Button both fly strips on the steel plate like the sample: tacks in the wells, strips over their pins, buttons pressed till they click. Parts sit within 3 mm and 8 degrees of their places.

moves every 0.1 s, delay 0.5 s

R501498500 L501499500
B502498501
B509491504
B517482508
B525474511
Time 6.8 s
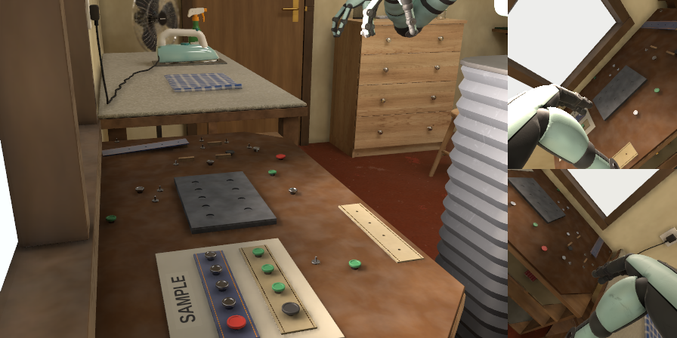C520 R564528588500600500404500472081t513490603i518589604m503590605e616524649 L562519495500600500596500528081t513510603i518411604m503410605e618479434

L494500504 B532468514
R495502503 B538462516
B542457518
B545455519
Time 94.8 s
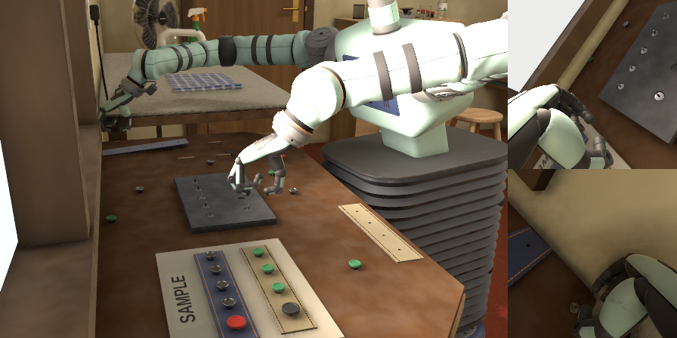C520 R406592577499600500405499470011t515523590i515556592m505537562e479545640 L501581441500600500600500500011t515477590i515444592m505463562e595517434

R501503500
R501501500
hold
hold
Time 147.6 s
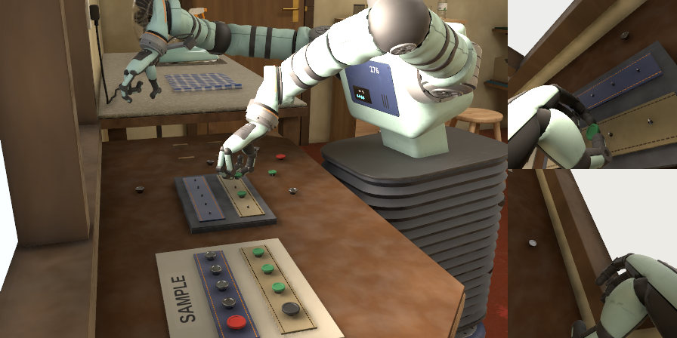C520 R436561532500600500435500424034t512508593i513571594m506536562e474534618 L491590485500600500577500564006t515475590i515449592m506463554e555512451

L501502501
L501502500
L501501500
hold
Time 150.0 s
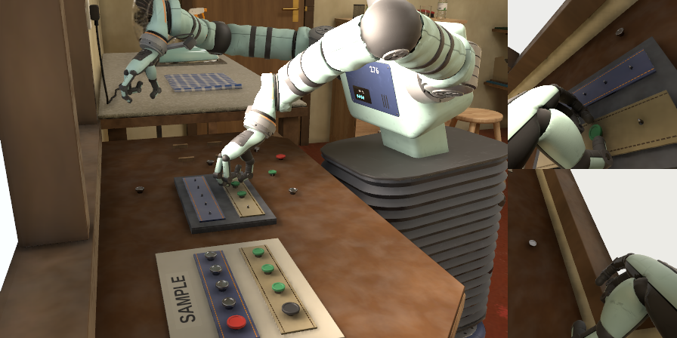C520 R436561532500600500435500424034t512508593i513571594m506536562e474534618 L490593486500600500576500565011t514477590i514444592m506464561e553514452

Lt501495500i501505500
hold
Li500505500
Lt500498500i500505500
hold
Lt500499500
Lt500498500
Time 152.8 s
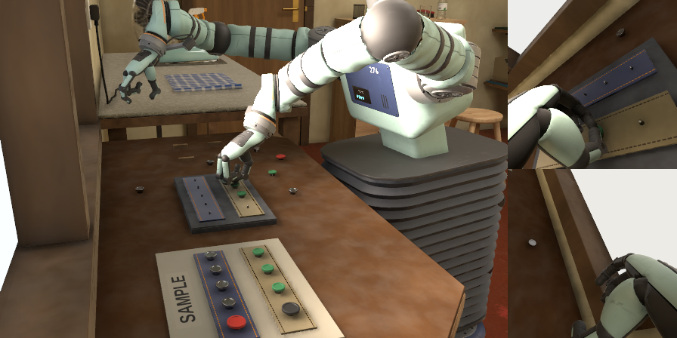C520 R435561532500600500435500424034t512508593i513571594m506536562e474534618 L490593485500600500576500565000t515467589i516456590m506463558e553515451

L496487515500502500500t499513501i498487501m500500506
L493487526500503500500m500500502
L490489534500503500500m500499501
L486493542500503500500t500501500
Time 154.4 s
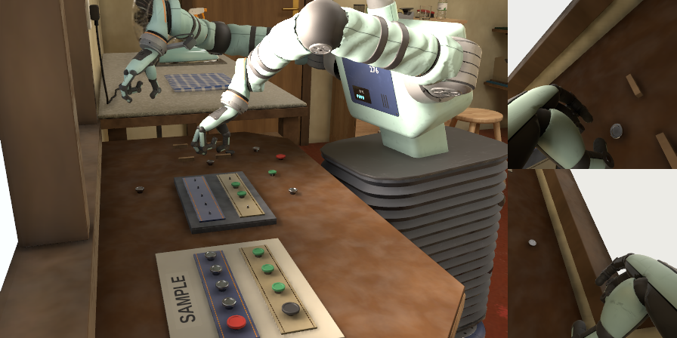C520 R436561532500600500435500424034t512508593i513571594m506536562e474534618 L475591529500600500584500555014t514479591i514442591m506463562e530516482

hold
hold
L502498499e500499501
hold
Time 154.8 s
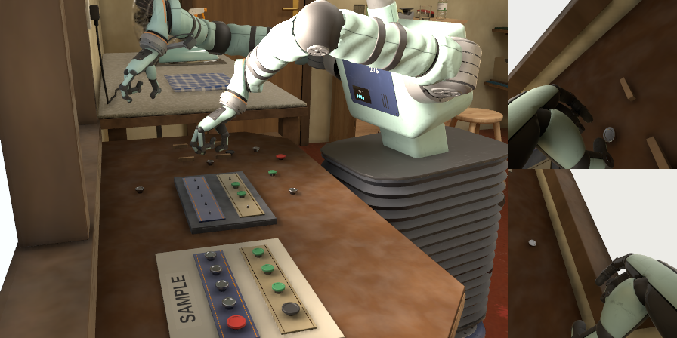C520 R436561532500600500435500424034t512508593i513571594m506536562e474534618 L474592530500600500584500554014t514479591i514442591m506463562e530517484

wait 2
L501506501500499500500
L500512503
L500513503
L500510501
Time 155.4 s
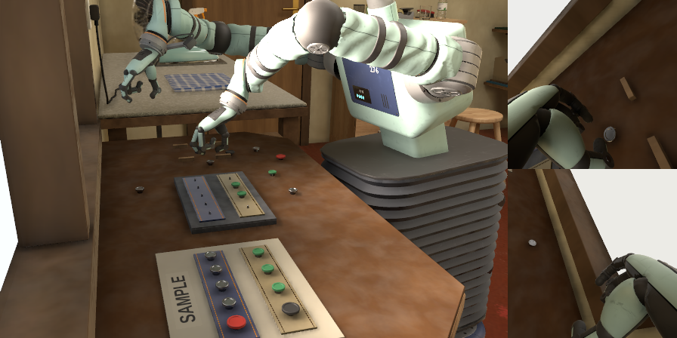C520 R436561532500600500435500424034t512508593i513571594m506536562e474534618 L474592530500600500584500554014t514479591i514442591m506463562e530516484

L501506500
L502503500
L502501500
hold
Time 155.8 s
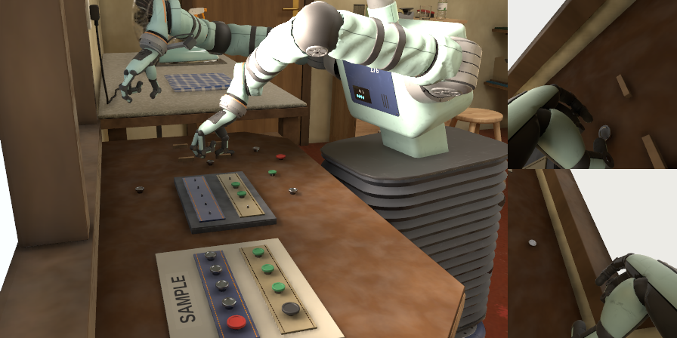C520 R436561532500600500435500424034t512508593i513571594m506536562e474534618 L474595530500600500584500554014t514479591i514442591m506463562e529518485

hold
Lt500497500i500503500
Lt501495500i501505500
hold
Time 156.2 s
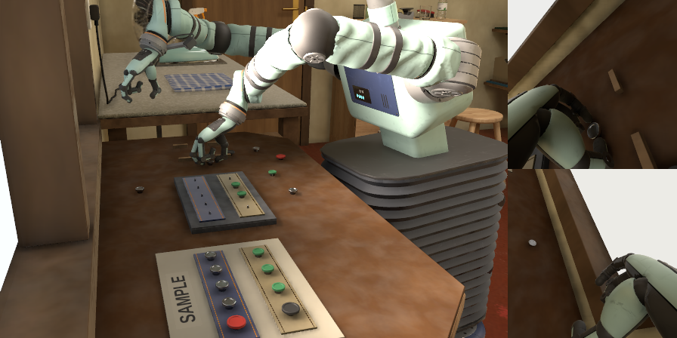C520 R436561532500600500435500424034t512508593i513571594m506536562e474534618 L474599531500600500584500554014t514479591i514442591m506463562e528520486

Li500505500
Li500505500
Lt499503500i500501500
Lt500500498i501502498m500500499
Lt500498498m500500497
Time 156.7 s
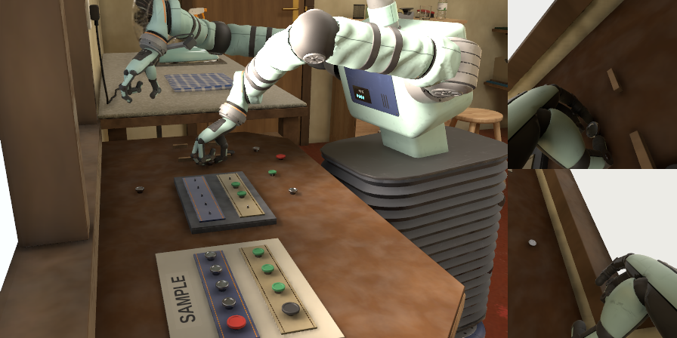C520 R436561532500600500435500424034t512508593i513571594m506536562e474534618 L474599531500600500584500554009t514476591i515445592m506463562e528521486

L501498499t500496499i500503499
L501494499m500500497
L501490500m500500497
L502486500t501496499i501503499
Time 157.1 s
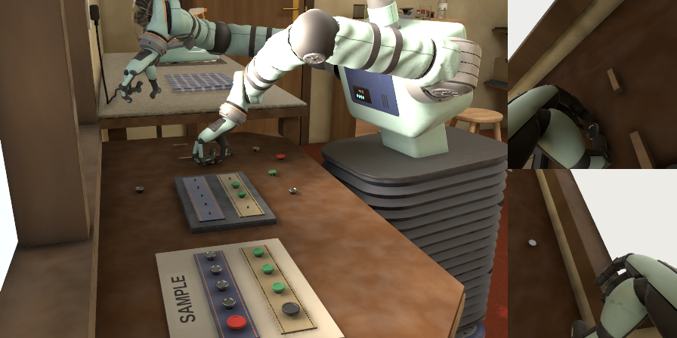C520 R436561532500600500435500424034t512508593i513571594m506536562e474534618 L474599531500600500584500554008t514477591i515448592m506463562e528520486

L501483498m500500497
L500482488i501504499
L499484477
L497486466
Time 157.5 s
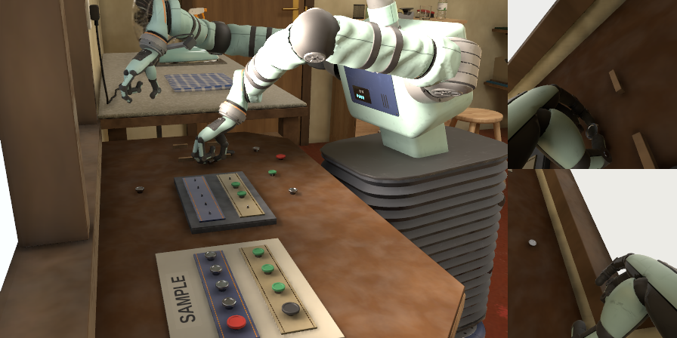C520 R436561532500600500435500424034t512508593i513571594m506536562e474534618 L474597531500600500584500554007t514475590i515449591m506463558e528519486

L496489457
L496494454
L496498454
L496500459m500499499
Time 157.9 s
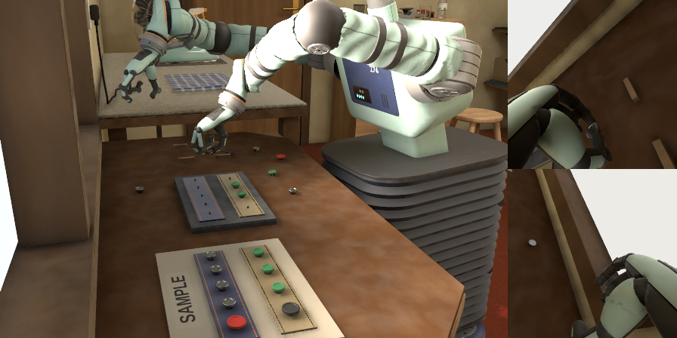C520 R436561532500600500435500424034t512508593i513571594m506536562e474534618 L473590526500600500584500554006t515475590i515449592m506463555e531515481

L498502466
L499503475
L499502484
L500500493
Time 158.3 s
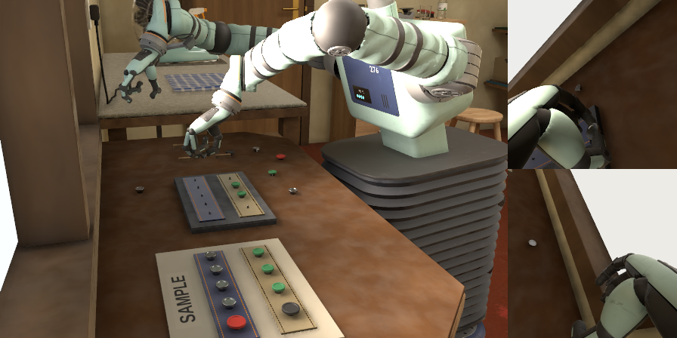C520 R436561532500600500435500424034t512508593i513571594m506536562e474534618 L471588509500600500584500554006t515475590i515449592m506463555e536515470

hold
L501499500
hold
L501499501
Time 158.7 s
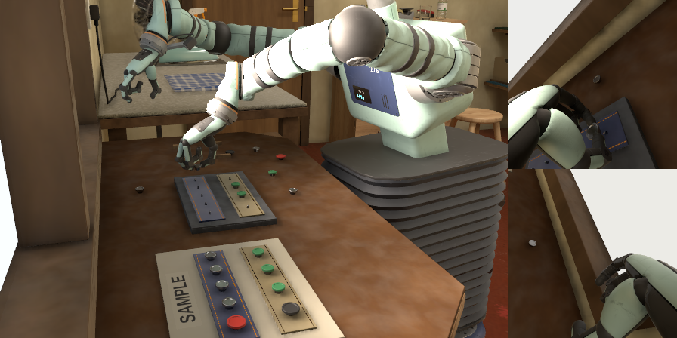C520 R436561532500600500435500424034t512508593i513571594m506536562e474534618 L470589495500600500584500554007t515475590i515449592m506462554e542518461

L500504502
L498508503
L498507502
L500504500
L502503500
L502502500
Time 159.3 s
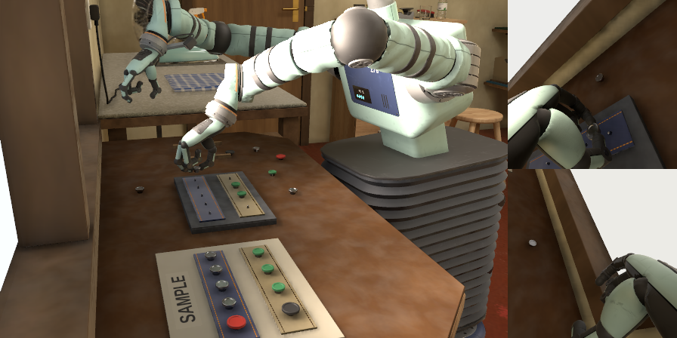C520 R436561532500600500435500424034t512508593i513571594m506536562e474534618 L470590494500600500584500554007t515475590i515449592m506462554e542519460

L501502500
hold
hold
L501499500
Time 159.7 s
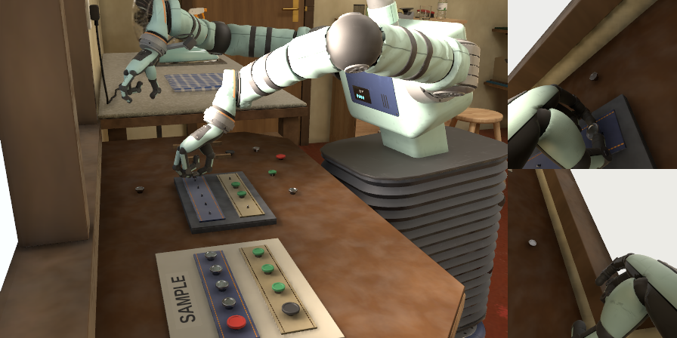C520 R436561532500600500435500424034t512508593i513571594m506536562e474534618 L469593495500600500584500554007t515475590i515449592m506462554e541521461

hold
hold
Lt500497499i500503498
Lt500499500i500501500
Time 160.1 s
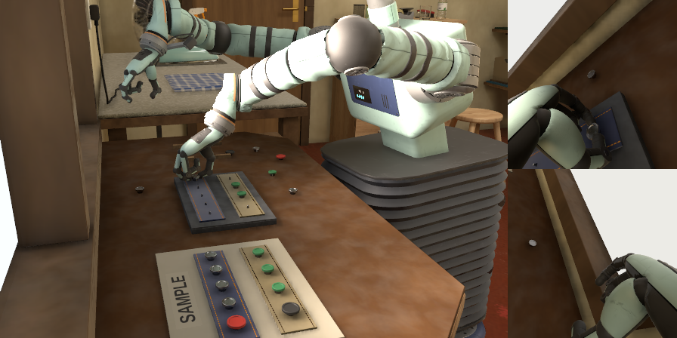C520 R436561532500600500435500424034t512508593i513571594m506536562e474534618 L469595495500600500584500554007t515475590i515449592m506462554e541522461

L501498500t500501500i500499500
Lt500501500i500499500
Lt500502500i500498500
Lt500503500i500497500
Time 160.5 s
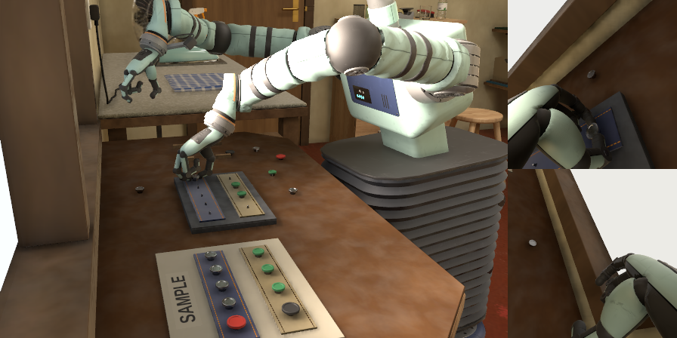C520 R436561532500600500435500424034t512508593i513571594m506536562e474534618 L469595495500600500584500554007t515475590i515449592m506462554e541522461

hold
Lt500501500i500497500m500501502
L502498501t500499500m500501504
L502496501i499499500m500500505
